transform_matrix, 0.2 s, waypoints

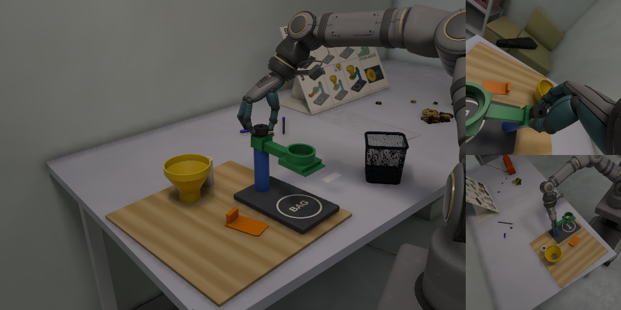R 497 -211 176, -1 -1 -100, 74 67 -1, 27, tips 13 19 105, 18 58 106, 3 58 105. Base. Camera 85 578 532, 47 -77 -43, -86 -51 -5
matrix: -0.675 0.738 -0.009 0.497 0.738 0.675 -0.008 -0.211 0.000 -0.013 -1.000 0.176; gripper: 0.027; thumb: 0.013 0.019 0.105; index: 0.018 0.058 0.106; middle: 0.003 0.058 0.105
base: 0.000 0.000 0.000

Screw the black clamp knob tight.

matrix: -0.094 0.996 0.000 0.499 0.996 0.094 0.000 -0.211 0.000 0.000 -1.000 0.175; gripper: 0.012; thumb: 0.013 0.028 0.103; index: 0.017 0.052 0.105; middle: 0.003 0.056 0.105
